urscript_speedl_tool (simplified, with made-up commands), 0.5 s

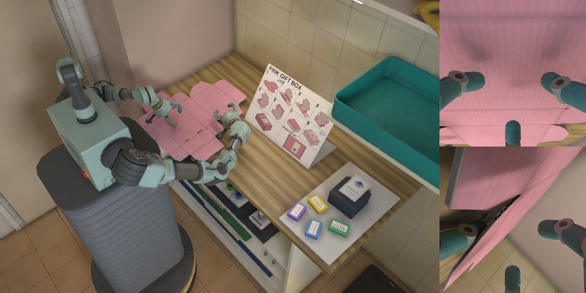R -38 1337 1374, -30 36 88, -30 -91 27, 59, tips 0 -38 147, 33 19 146, -33 19 146. L -289 1347 1362, 36 89 29, -89 23 39, 65, tips 0 41 147, 35 -20 146, -35 -20 147. Base. Camera 2191, -4 76 65, 100 5 0

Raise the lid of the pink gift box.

right: speedl(in_tool([0.005, 0.007, -0.003, -0.03, 0.00, -0.02]), a=5)
right: rq_move(148)
right: set_thumb([0.000, 0.000, 0.000])
right: set_index([0.000, 0.000, 0.000])
right: set_middle([0.000, 0.000, 0.000])
left: speedl(in_tool([0.006, 0.004, 0.047, 0.02, -0.04, 0.00]), a=5)
left: rq_move(138)
left: set_thumb([0.000, 0.000, 0.000])
left: set_index([0.000, 0.000, 0.000])
left: set_middle([0.000, 0.000, 0.000])
set_base([0.000, 0.000, 0.000])
